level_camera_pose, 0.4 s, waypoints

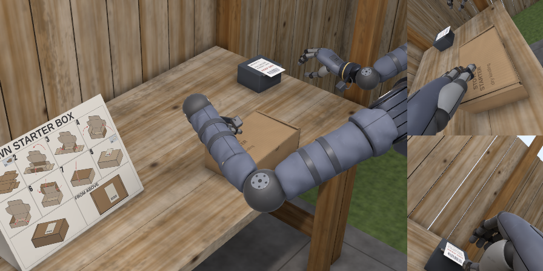R 344 1028 1845, -60 62 51, -45 -78 43, 28, tips 15 25 124, 21 68 126, 4 68 125, -12 69 121, -28 71 110. L 46 1056 1419, -1 100 -2, -41 -2 -91, 30, tips 56 -104 75, 27 -144 96, 5 -153 101, -18 -145 97, -40 -121 88. Base. Camera 1180, 0 58 82, 100 -1 0
R586757711440562551455422543028t500500500i500500500m500500500r500500500l500500500 L512764605499600498459498409030t500500500i500500500m500500500r500500500l500500500 B500500500

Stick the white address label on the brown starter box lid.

R582763723437553557464415539028 Lr500500501l499498497
